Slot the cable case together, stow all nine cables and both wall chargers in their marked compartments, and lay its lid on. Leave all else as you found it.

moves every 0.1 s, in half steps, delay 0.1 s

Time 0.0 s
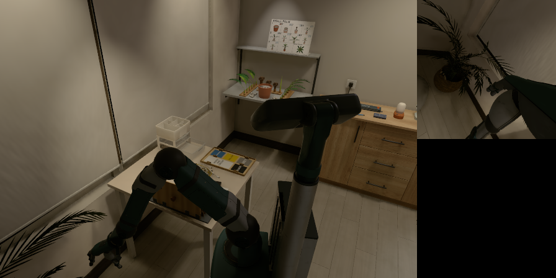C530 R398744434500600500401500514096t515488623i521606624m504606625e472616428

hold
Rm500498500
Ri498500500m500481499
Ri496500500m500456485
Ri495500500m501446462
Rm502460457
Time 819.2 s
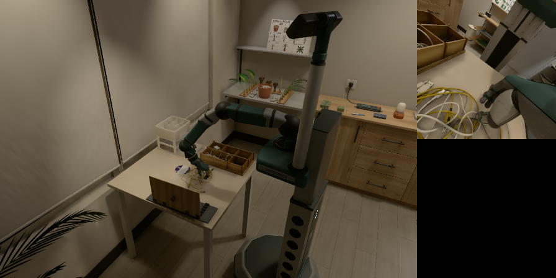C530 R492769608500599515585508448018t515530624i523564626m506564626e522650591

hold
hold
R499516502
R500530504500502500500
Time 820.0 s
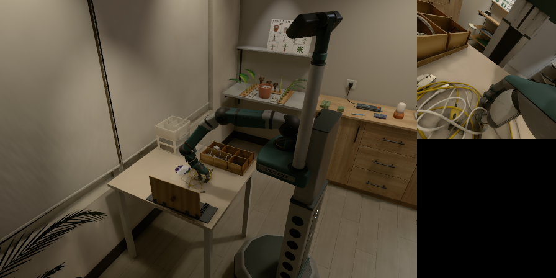C530 R493776609501599515585508447018t515530624i523564626m506563625e522656592

hold
hold
R498504499m501501501
Rt500503500i500496500m501499501
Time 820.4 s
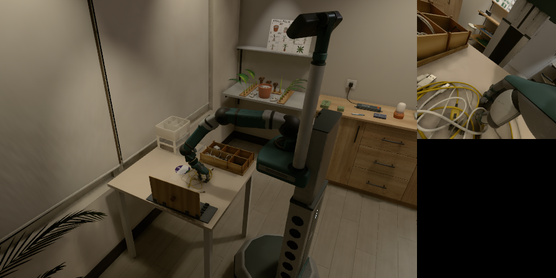C530 R493776609500599515585508447018t515530624i523564626m506563625e522656592

Rt500505500i500494500m500496501
Rt500505500i500494500
Rt500505500i500493499m500495500
Rt500505500i500493500m500495500
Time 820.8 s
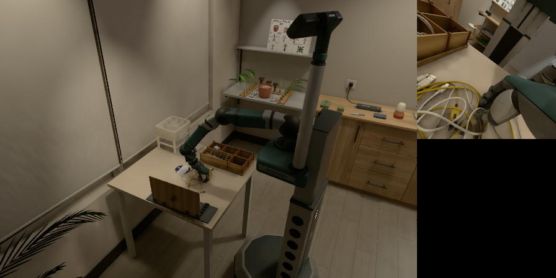C530 R493776609500599515585508447007t515535625i523557626m506558625e522656592

Rt500505500i500494500m500495500
Rt500506499i500494499m500496500
Rt499507499i500494498m500496500
Rm500496500
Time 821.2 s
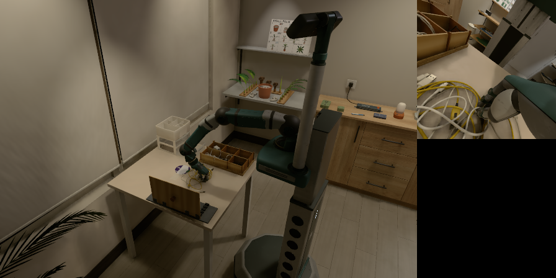C530 R492776609500599515585508447000t516538625i524551626m507554625e522656592

Rt499502499m500495500
Rm500495500
Rt500508498i498498500m499498499
Rt501516495i498495498m499496497
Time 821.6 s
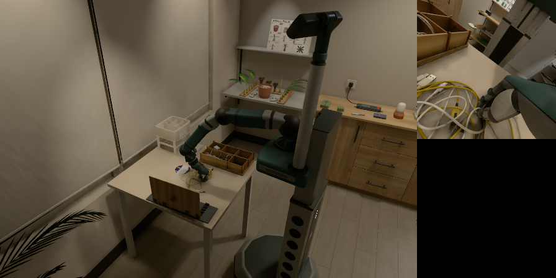C530 R493776609500599515585508447000t515537625i524550625m507550625e522656592

Rt502522492i497492497m499494496
Rt502522491i497491496m499492495
Rt502521492m499493496
hold
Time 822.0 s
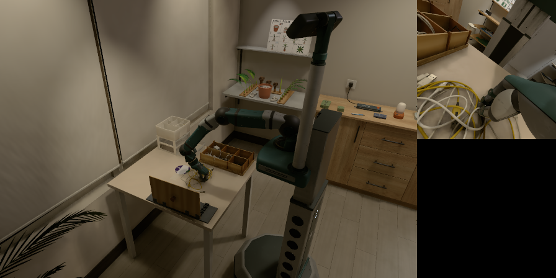C530 R492776609500599515585508447000t515541625i523549625m506550624e522656592

hold
hold
hold
hold
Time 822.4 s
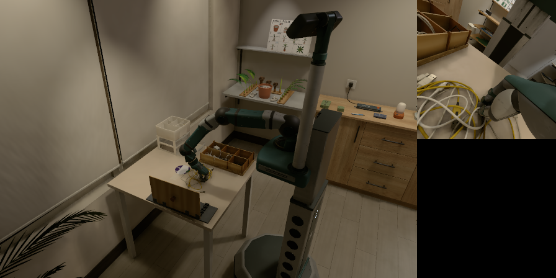C530 R492776609500599515585508447000t515541625i523550625m506550624e522656592

R500498500
R500492500
R500484500
R500474500
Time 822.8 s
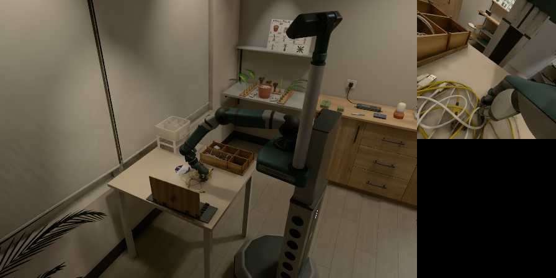C530 R492774609500599515585508447000t515541625i523550625m506550624e522655592

R500460500
R500446500
R500456500
R502478501
